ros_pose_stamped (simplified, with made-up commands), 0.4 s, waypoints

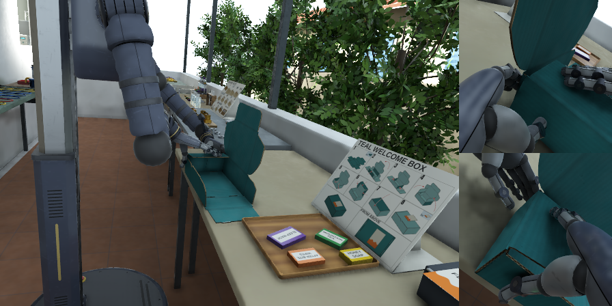R 331 7 853, 18 -7 -98, 98 5 18, 96, tips 37 10 124, 26 143 97, 10 156 98, -16 147 95, -40 123 85. L 423 79 848, -51 -74 -44, -80 60 -8, 63, tips 17 -41 119, 12 -121 113, -2 -118 123, -15 -122 115, -32 -112 97. Base. Camera 35 -1048 1234, 37 89 -28, 93 -35 11
right_pose: {position: {x: 0.3313, y: 0.0074, z: 0.8534}, orientation: {x: 0.688, y: 0.719, z: 0.038, w: 0.092}}
right_gripper: {position: 0.0960}
right_thumb: {thumb_x: 0.0366, thumb_y: 0.0096, thumb_z: 0.1235}
right_index: {index_x: 0.0261, index_y: 0.1432, index_z: 0.0974}
right_middle: {middle_x: 0.0099, middle_y: 0.1560, middle_z: 0.0980}
right_ring: {ring_x: -0.0163, ring_y: 0.1471, ring_z: 0.0950}
right_little: {little_x: -0.0398, little_y: 0.1230, little_z: 0.0850}
left_pose: {position: {x: 0.4226, y: 0.0793, z: 0.8476}, orientation: {x: 0.361, y: -0.769, z: 0.264, w: 0.457}}
left_gripper: {position: 0.0633}
left_thumb: {thumb_x: 0.0167, thumb_y: -0.0409, thumb_z: 0.1192}
left_index: {index_x: 0.0118, index_y: -0.1209, index_z: 0.1131}
left_middle: {middle_x: -0.0018, middle_y: -0.1177, middle_z: 0.1235}
left_ring: {ring_x: -0.0150, ring_y: -0.1220, ring_z: 0.1153}
left_little: {little_x: -0.0321, little_y: -0.1121, little_z: 0.0969}
base: {forward: 0.0000, left: 0.0000, turn_left: 0.000}

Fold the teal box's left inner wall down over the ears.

right_pose: {position: {x: 0.3268, y: 0.0060, z: 0.8478}, orientation: {x: 0.710, y: 0.703, z: 0.039, w: 0.026}}
right_thumb: {thumb_x: 0.0335, thumb_y: 0.0085, thumb_z: 0.1235}
right_index: {index_x: 0.0256, index_y: 0.1405, index_z: 0.1004}
right_middle: {middle_x: 0.0104, middle_y: 0.1555, middle_z: 0.0982}
right_ring: {ring_x: -0.0164, ring_y: 0.1474, ring_z: 0.0957}
right_little: {little_x: -0.0399, little_y: 0.1233, little_z: 0.0847}
left_pose: {position: {x: 0.4149, y: 0.0696, z: 0.8482}, orientation: {x: 0.380, y: -0.747, z: 0.289, w: 0.462}}
left_thumb: {thumb_x: 0.0168, thumb_y: -0.0408, thumb_z: 0.1192}
left_index: {index_x: 0.0108, index_y: -0.1212, index_z: 0.1127}
left_middle: {middle_x: -0.0014, middle_y: -0.1172, middle_z: 0.1239}
left_ring: {ring_x: -0.0145, ring_y: -0.1219, ring_z: 0.1154}
left_little: {little_x: -0.0321, little_y: -0.1122, little_z: 0.0969}
base: {forward: 0.0000, left: 0.0001, turn_left: 0.000}
